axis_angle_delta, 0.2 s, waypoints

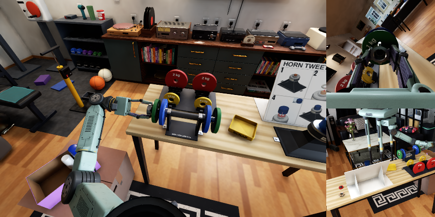R 688 -90 903, -50 -87 0, -56 32 -76, 50. Base. Camera 234 -25 1351, 69 -21 -70, -30 -96 0

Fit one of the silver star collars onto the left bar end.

position: 0.0 -0.1 0.0; rotation: -0.77 -0.63 -0.09 0.1; gripper: 4.3
base: 0.0 0.0 0.0
